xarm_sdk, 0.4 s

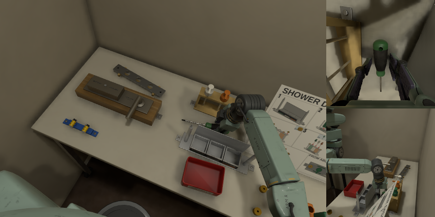R 732 -66 25, 9 18 -98, -94 -30 -14, 46. Base. Camera 253 -38 797, 47 23 -85, 54 -84 7
arm.set_servo_cartesian([732.1, -65.9, 25.1, -171.9, 8.0, -70.9])
arm.set_gripper_position(324)
base.move(0.0, 0.0, 0.0)

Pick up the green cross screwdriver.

arm.set_servo_cartesian([732.3, -65.6, 23.9, -172.1, 7.9, -71.0])
arm.set_gripper_position(2)
